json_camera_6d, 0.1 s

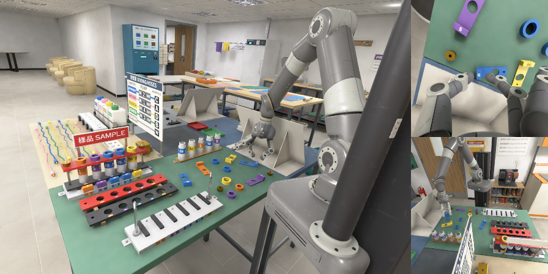R 269 91 1099, -11 92 38, -91 -25 34, 24, tips 0 -25 176, 30 123 159, 0 23 178, -30 123 159. Base. Camera 1347, 8 -93 -37
{"arm": {"position": [0.269, 0.091, 1.099], "rotation": [-0.405, 0.308, -0.861, -0.907, -0.253, 0.336], "gripper": 0.024, "thumb": [0.000, -0.025, 0.176], "index": [0.030, 0.123, 0.159], "middle": [0.000, 0.023, 0.178], "ring": [-0.030, 0.123, 0.159]}, "base": [0.000, 0.000, 0.000]}

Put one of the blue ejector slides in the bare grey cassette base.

{"arm": {"position": [0.271, 0.096, 1.107], "rotation": [-0.389, 0.313, -0.867, -0.914, -0.248, 0.321], "gripper": 0.025, "thumb": [0.000, -0.026, 0.176], "index": [0.030, 0.125, 0.156], "middle": [0.000, 0.023, 0.178], "ring": [-0.030, 0.125, 0.156]}, "base": [0.000, 0.000, 0.000]}
